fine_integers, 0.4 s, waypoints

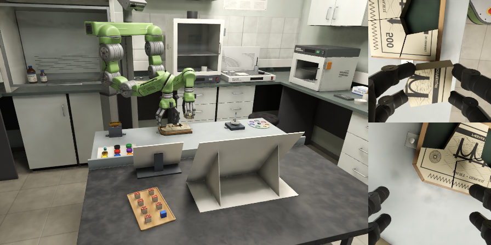R 511 -166 95, 0 1 -100, 34 94 1, 91, tips 18 -54 147, 18 53 147, -18 57 147, -18 -57 147. L 526 29 91, 3 -2 -100, -80 60 -4, 38, tips 18 31 146, 18 -23 146, -18 -32 146, -18 30 146. Base. Camera 1393 -1227 637, -54 76 -37, 81 59 2
51089,-16571,9490,-5488,-30896,-106,9065,1843,-5353,14662,1842,5312,14701,-1842,5690,14675,-1842,-5670,14696,52586,2864,9119,-14003,27896,-531,3830,1834,3085,14640,1842,-2345,14607,-1842,-3206,14612,-1842,2962,14609,0,0,0

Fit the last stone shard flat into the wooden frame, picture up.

57518,-26563,9381,630,-31429,23,9130,1843,-5383,14657,1842,5368,14695,-1842,5421,14677,-1842,-5402,14698,48705,-4127,7462,-13902,27993,-641,2345,1834,1746,14280,1842,-470,13930,-1842,-1145,14038,-1842,1163,14124,22,-3,1
